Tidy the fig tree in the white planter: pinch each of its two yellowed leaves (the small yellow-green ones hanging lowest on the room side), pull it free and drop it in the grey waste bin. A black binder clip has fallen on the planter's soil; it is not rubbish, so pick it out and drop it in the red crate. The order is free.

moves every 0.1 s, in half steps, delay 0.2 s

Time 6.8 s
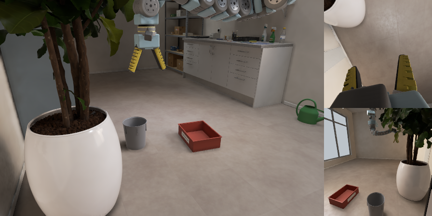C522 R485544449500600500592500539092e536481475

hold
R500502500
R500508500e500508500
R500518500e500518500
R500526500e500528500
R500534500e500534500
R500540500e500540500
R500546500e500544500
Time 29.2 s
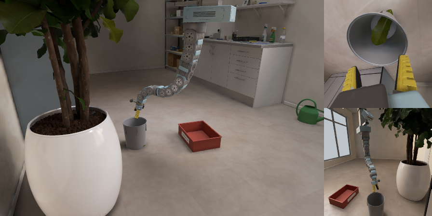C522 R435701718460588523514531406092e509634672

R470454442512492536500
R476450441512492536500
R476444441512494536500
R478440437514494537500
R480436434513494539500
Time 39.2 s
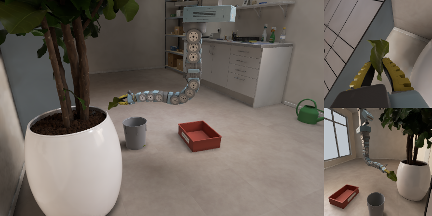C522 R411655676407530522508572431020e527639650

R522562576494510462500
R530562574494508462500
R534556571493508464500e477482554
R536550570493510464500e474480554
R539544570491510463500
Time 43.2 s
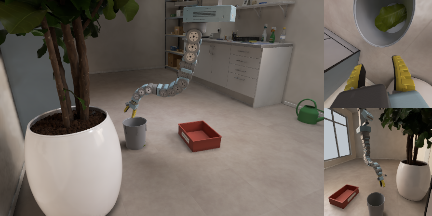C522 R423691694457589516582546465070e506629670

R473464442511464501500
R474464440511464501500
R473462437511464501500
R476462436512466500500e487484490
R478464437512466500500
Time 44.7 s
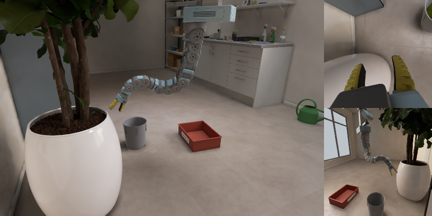C522 R405658642446584497562543565070e494616658

R488458434512466502500
R488458434512466502500
R489458432514466503500
R489456432514466503500
R489454432514466503500
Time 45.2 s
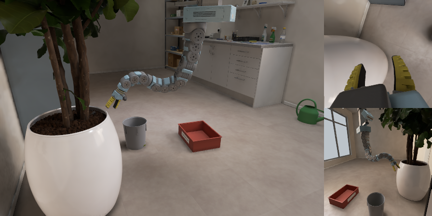C522 R401646623445583490536534587070e487610651

R491452433514466503500
R494452433514466503500
R495452431514466503500e473464471
R497450432514466503500e471460470
R498450433515466502500
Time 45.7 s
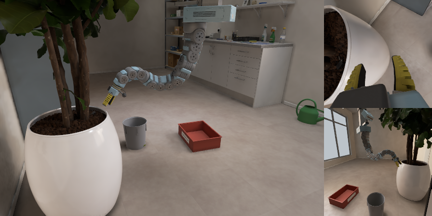C522 R400632604446583484504522598070e479601643

R503450433516466500500
R506450432516468500500
R506450435516470500500
R508456440516472500500
R507466454512478500500
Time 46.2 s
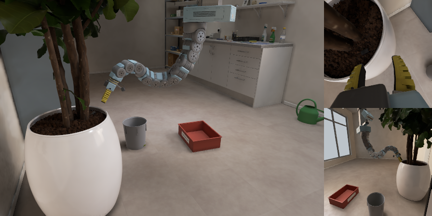C522 R401618586451585480473507596070e471590630

R506476469510484499500e485470478
R502488485
R500496496
hold
hold
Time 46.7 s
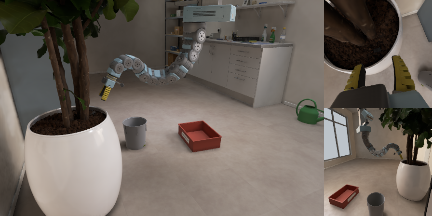C522 R402613578454587481461500592070e469584624

R483514493503496495483
R467532486506492490500
R453542481505490487500
R448548478506488485500
R453550478508488486500
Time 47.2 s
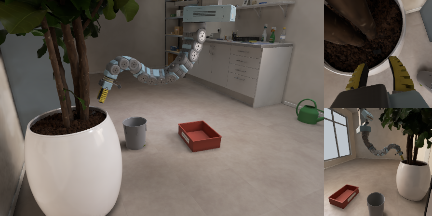C522 R396619576461590481456500590054e464582617

R464546478507490488500e466490438
R479544488507494492500e477506460
R489540496
R497540498
R502538501
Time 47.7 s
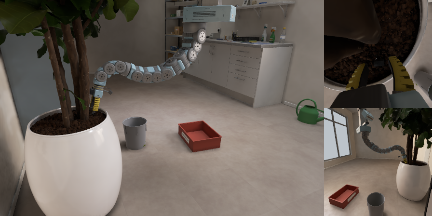C522 R387632571472595483449500586054e457580603

R501524503
hold
hold
hold
R500502500500500500460
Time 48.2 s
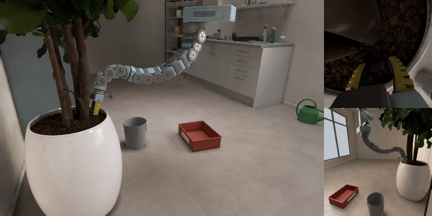C522 R387637572472594484450500586054e458582603

R500502500500500500460
R500500500500500500460
R499502502500500500460
R499502502500500500490
R499504502500500500490
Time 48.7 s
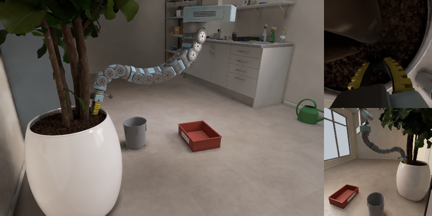C522 R387637571472594483449500586029e458582604

R499502502500500500490
R500488500500500500490
R500472500500500500490
R502452501500500500490
R506442506500500500490
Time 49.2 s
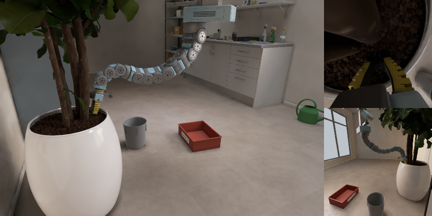C522 R387634572471594483449500586028e458581604

R521446521498500503500
R538460535494500506500
R554474546492500510500e536512600
R557480550491500511500
R561474547492500514500
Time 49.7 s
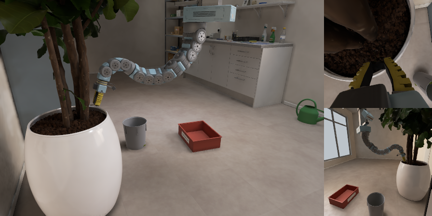C522 R394622578467592481450500587028e462583616

R558488544495498509500
R531494522e523476570
R508496507
hold
hold
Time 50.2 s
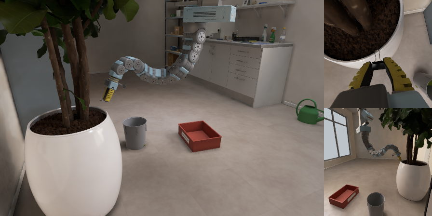C522 R405618586460589477450500586028e470582637

hold
R500502500499500502500
R503506504500500500500
R511524513501500498500
R518546521502500497500
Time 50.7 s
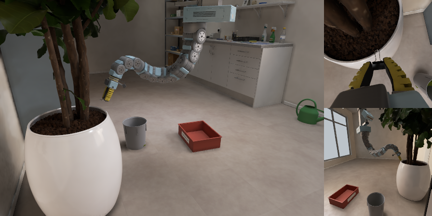C522 R405619587460588477450500586028e470582638

R527568533504500493500
R532580541506502494500
R537586545506502494500
R541588546507502492500e538540535
R543586547507502492500e536534534
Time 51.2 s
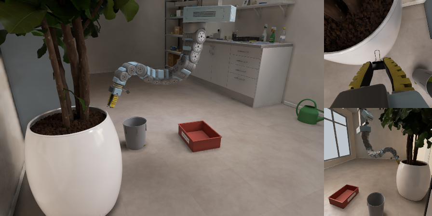C522 R412637596464591481451499587028e477593645

R545588548505502491500e539534537
R549584548504502493500e539540533
R552582551507502492500e543538533
R554580551507502492500e543534533
R554578551506502494500e543532533
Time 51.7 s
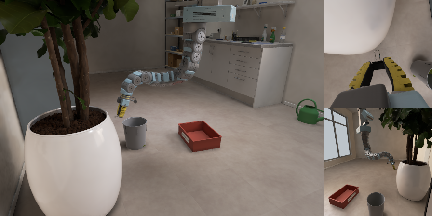C522 R425661609470595486452498588028e488603655

R556576552504504493500
R560574552505504491500
R562572553507502492500
R563568551507502492500
R567568553507504492500
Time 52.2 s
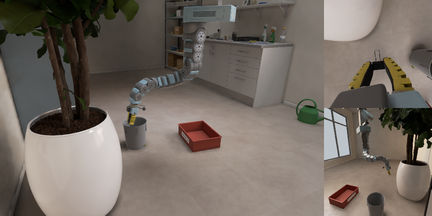C522 R441683624476597492454496589028e501612664

R568566554507504492500e546518532
R573564554507502492500e546516532
R573560554507502492500e547516531
R573558554507504492500
R575556555506504494500
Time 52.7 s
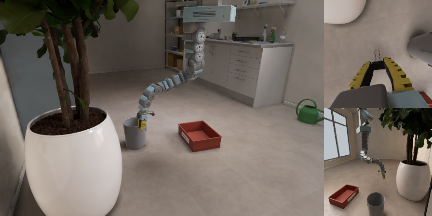C522 R460701639483599499456494590028e514618672

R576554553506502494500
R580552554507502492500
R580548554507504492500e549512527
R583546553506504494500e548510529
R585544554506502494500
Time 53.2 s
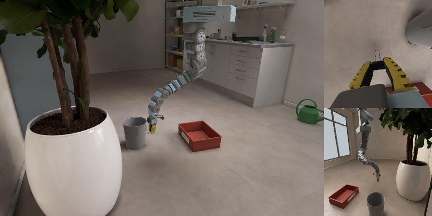C522 R482716654490599505459491591028e529623680

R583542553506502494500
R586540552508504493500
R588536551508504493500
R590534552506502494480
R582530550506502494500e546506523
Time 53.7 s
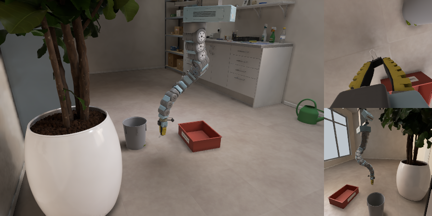C522 R505727669495599512461487591016e544626687

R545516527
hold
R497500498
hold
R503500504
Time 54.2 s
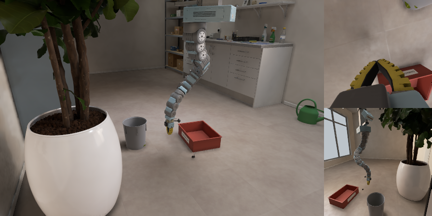C522 R516731675498599514461486591000e551627690

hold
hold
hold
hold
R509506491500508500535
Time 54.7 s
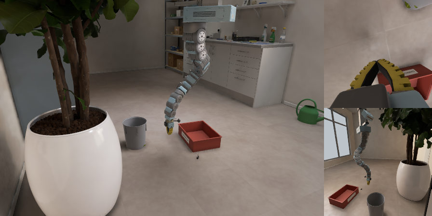C522 R516731676498599514461486591000e550627690

R520514481497516501500
R534522468496524503500
R543528464496532503500
R546530459495534502500
R545530456495536502500
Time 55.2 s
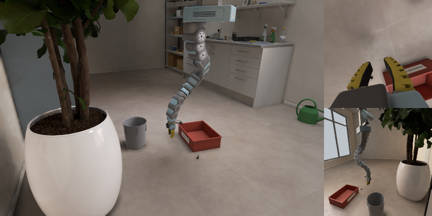C522 R523736670499599513478487597036e558632685

R544530458495536502500
R547532457495536502500
R548532458496538503500e546524455
R547530457496538503500e544520454
R547530457494536503500e544518449
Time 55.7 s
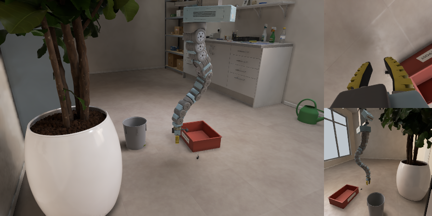C522 R536745659501600508514492599036e572641672

R547530457494536503500
R547532460495536502500
R549532461495536502500
R545528461496534503500
R544526462496532503500
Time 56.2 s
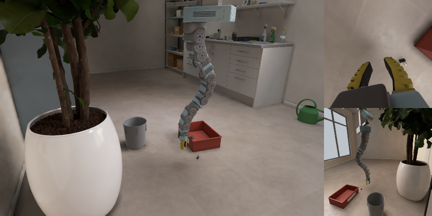C522 R549754647501600503547497588036e583645657

R535522469495526502500
R523516479497520501500
R509508491500510500500
hold
R500500500
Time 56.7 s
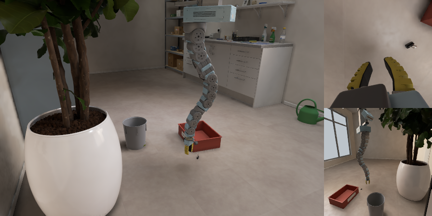C522 R557759640500600500565500576036e588647647

hold
hold
B500500496
B500500489
B501499481
B502499473
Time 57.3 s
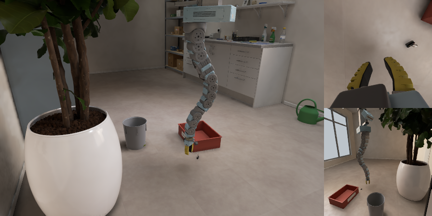C522 R557759640500600500565500576036e588647647

B502499465
B502498458
B502498451
B503498445
B503498440
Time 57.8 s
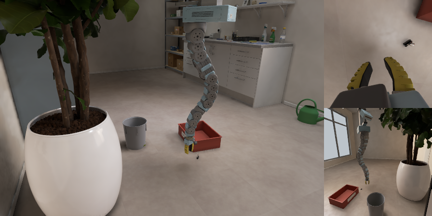C522 R559759644500600500575500567036e590647647

B504498435
B504498430
B505498426
B505498424
B505498422
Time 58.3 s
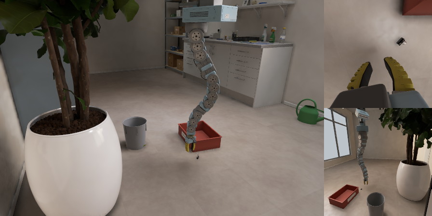C522 R562759652500600500589500546036e594647647

B506499419
B506499418
B506499419
B506500420
B505500421
